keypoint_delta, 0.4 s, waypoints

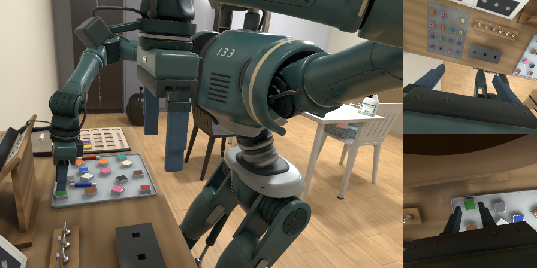R -331 406 656, -12 99 -7, -47 1 88, 39. L -41 146 355, 0 100 0, -37 0 93, 110. Base. Camera 455, 3 34 94, 100 -9 0

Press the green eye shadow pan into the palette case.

R501510499501501501500501500 L500500500
